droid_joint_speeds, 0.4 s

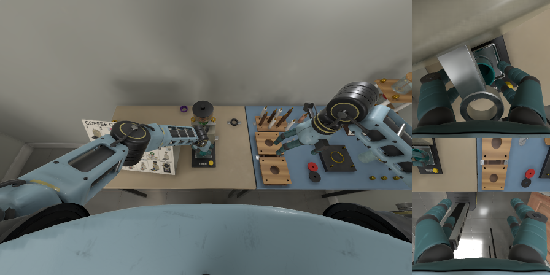R joints -4 65 -1 137 -111 104 -47, 329 -301 1125, 1 0 -100, 0 -100 0, 100, tips 19 -58 131, 19 58 131, -19 58 131, -19 -59 131. L joints 56 -2 -121 44 -108 39 -47, 464 15 805, 17 -7 -98, -39 -92 0, 53, tips 18 35 131, 19 -35 131, -19 -34 131, -19 35 131. Torso joints 909. Base. Head 0 62. Camera 118 -2 1590, 47 0 -88, 0 -100 0

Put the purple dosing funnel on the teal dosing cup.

[0.00, 0.00, 0.00, 0.00, 0.00, 0.00, 0.00, 0.10, 0.000, 0.000, 0.000, 0.000, 0.000, 0.000, 0.000, 0.000, 0.000, 0.000, 0.000, 0.000, 0.15, 0.13, -0.05, 0.38, -0.14, 0.06, 0.28, 0.51, 0.000, 0.000, 0.000, 0.000, 0.000, 0.000, 0.000, 0.000, 0.000, 0.000, 0.000, 0.000, 0.000, 0.000, 0.000, 0.000, 0.00, 0.00]
